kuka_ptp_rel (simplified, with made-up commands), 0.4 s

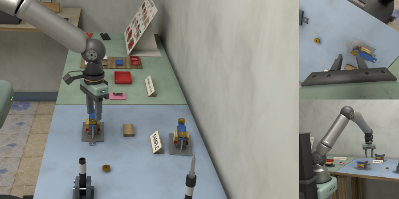R joints 60 32 44 101 154 -57 144, 494 -231 119, 0 0 -100, -51 86 0, 42. Torso joints 501. Base. Camera 521 -1329 746, 13 88 -46, 99 -11 6

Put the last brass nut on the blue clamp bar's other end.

PTP_REL {A1 0.09, A2 8.07, A3 -3.74, A4 -15.12, A5 -1.81, A6 -6.68, A7 -0.47}
GRIP(46.4)
